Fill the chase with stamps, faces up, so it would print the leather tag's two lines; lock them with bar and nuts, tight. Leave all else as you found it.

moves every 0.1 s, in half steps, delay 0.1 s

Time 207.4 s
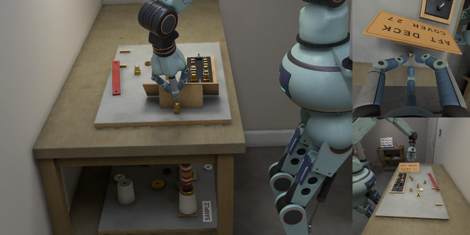C529 R492658572513593535593501463022t500481647i517509647m483509647e543551592

R500520500
R500508500
hold
hold
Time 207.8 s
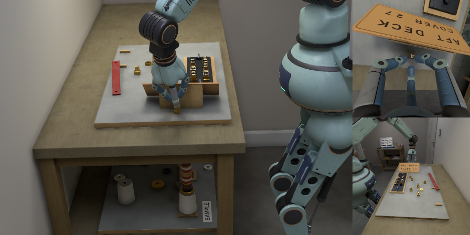C529 R492663572512593535593501463022t500481647i517509647m483509647e541553591

hold
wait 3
R501506504500498500500
R502514506
R504524507
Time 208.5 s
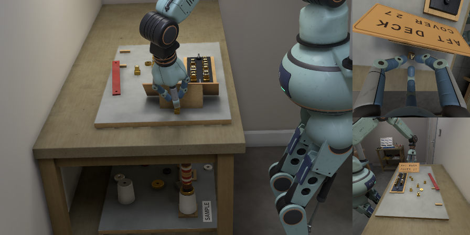C529 R493664573512593535593501464022t500481647i517509647m483509647e541554591

R503528510
R503524510
R502518506t500505500i495498500m505497500
R501512504i497499500
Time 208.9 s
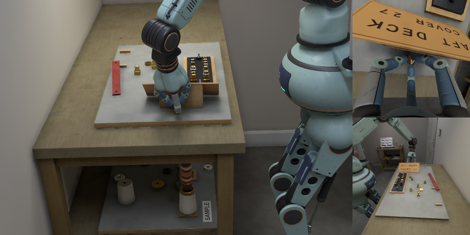C529 R493669575512593535593501464021t500482647i516509647m484509647e540555591

R500506503t500505500i499500500m505497500
Rt500501500i498499499m502499499
Rt500504498i493496497m506497497
Ri491495495m506496496
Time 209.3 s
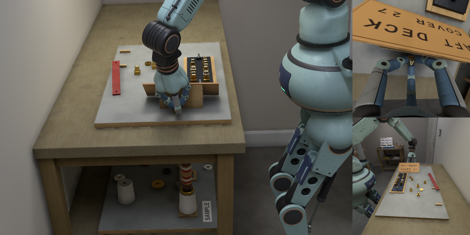C529 R493670575512593535593501464015t500485647i515508647m487508647e540556591

Rt500506497i491494496m506496497
Rt500505498i494495497m503498499
Ri496495498m502498499
hold
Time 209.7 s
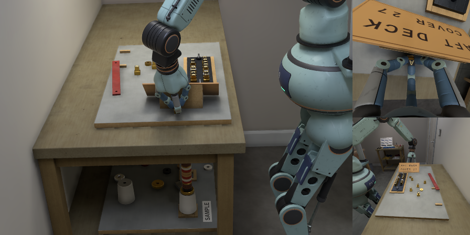C529 R493670575512593535593501464012t500485647i512508646m490506646e540556591

hold
hold
hold
R500488500i496494498m501498500
R500474500
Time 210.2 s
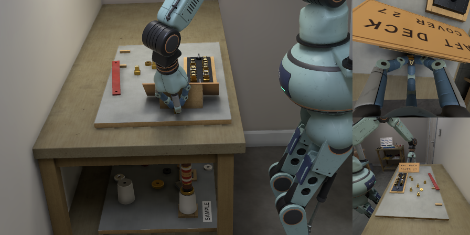C529 R493670575512593535593501464012t500485647i513508647m490506646e540555591

R500450500m499500501
R501430502m499500500
R500420500i496494497
R501422502t500506497i495494496m504498497
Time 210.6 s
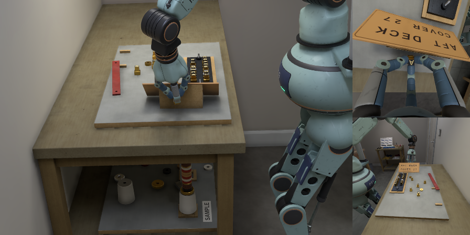C529 R493658575512593535593502464012t500485647i513508647m489506646e544548594

R502438506500502500500i494494496m505498497
R503458516498508501500m503499498
R506478539498522507500i495494497m502499499
R510492565497534513500
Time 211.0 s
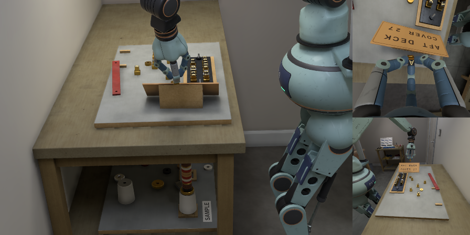C529 R494647576512593534592502462011t500486647i513507647m491505645e547543597

R516498591496548517500
R518500607494556518500
R519498614494562518500
R520498616494564518500
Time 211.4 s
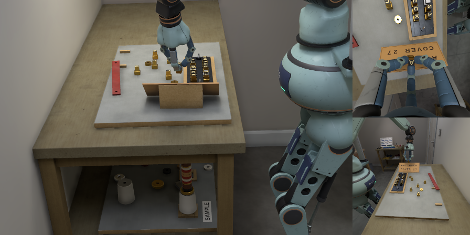C529 R497646597511596525570511429011t500486647i513507647m491505645e553531613

R522500617494564518500
R521500620494566515500
R521498620495566512500
R519498617493564511500
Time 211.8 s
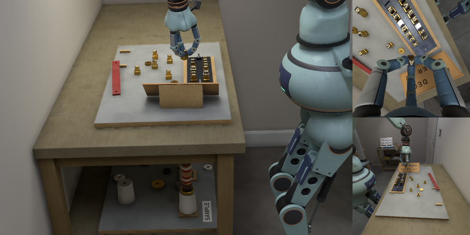C529 R502646623509598515526513404011t500486647i513507647m491505645e560524627

R520502616492564509500
R521508613494562508500
R516520598494554505500
R513534578495544504500m501499500
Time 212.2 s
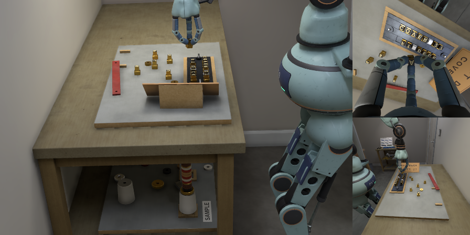C529 R507647647507600505478507403011t500486647i513507647m491505645e562523638

R509550552497528503500i496495497m500499500
R505558527498514501500i495494497m501498500
R500556510500506500500
R500548503
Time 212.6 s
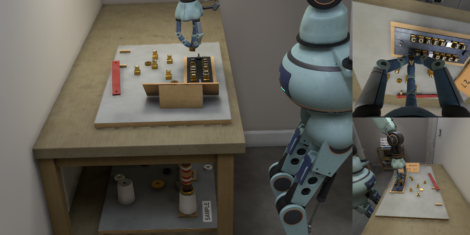C529 R508657656506600501461504408011t500486646i513508647m490505645e557526643

R500534500
R500520497t500505498m500499500
Ri496495498
R500502500t500504498
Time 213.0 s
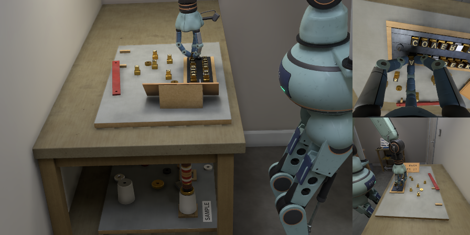C529 R508664657507600501460504408011t500486647i513508647m490505646e552530644

Ri497496498
hold
hold
hold
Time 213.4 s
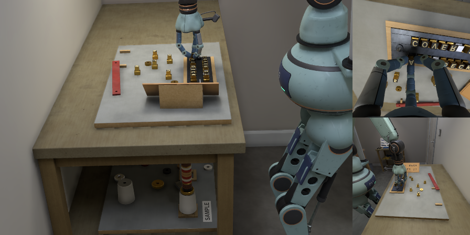C529 R508665657506600502460504408011t500485647i513507647m490504646e552530644

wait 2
R497502497498510488500
R496506495495520478500
R497506497494516484500
R499506498t500506497i496498499m504500498
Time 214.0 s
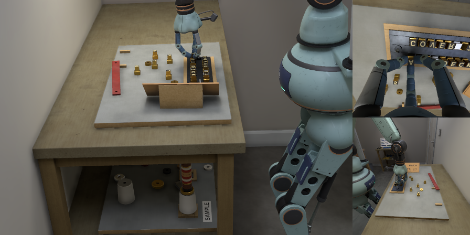C529 R508665656516599498453506412011t500484647i513505646m490504646e548533645

Rt500507497
Rt500508497m503499498
hold
hold
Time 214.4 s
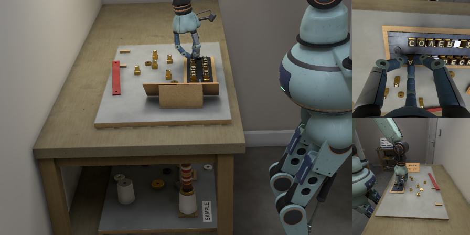C529 R508665656517599497452506413010t500484647i513505646m491504645e548533645

R500508497
R502512496m501497499
R502514496
R500516497i498501501
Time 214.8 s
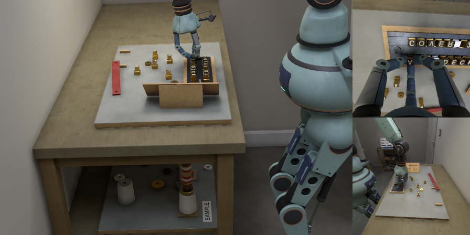C529 R508666656517599497452506413010t500483648i512504645m491503645e547534645

R500516497
R502516496t500509496i495501499m504501498
Rt500504498i494495496
hold
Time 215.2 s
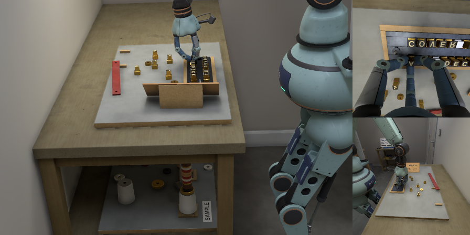C529 R508668656517599498452506413009t500485647i512508646m491503644e546535646

hold
hold
Ri495494497m504501500
hold
hold
